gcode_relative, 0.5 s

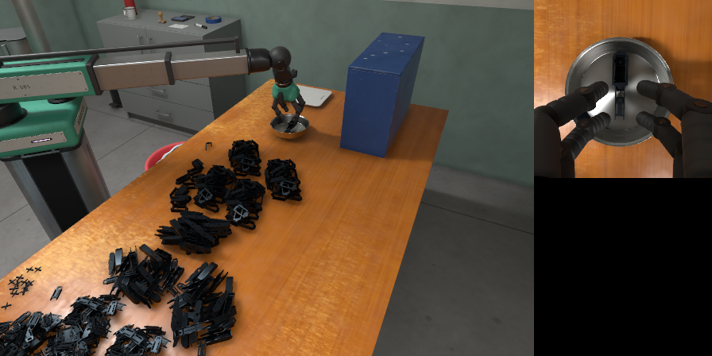R 102 938 88, -25 23 -94, 67 74 0, 27, tips 18 -21 147, 18 22 147, -18 22 147, -18 -22 147. Camera 1225 550 698, -77 20 -61, 28 96 -4

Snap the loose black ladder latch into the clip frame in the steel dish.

G91 G1 X-2.9 Y-5.1 Z0.0 A0.5 B0.0 C-2.1 S27.5
